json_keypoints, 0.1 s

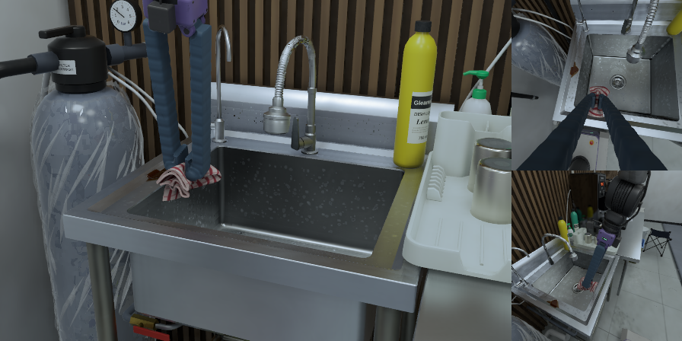R 599 -145 318, 28 13 -95, 2 -99 -13, 7. Camera -205 -586 658, 87 34 -36, 37 -93 0
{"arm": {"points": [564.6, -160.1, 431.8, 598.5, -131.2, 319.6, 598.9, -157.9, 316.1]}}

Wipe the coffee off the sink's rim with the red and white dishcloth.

{"arm": {"points": [579.1, -118.9, 425.4, 612.6, -86.5, 314.2, 613.9, -110.9, 310.2]}}
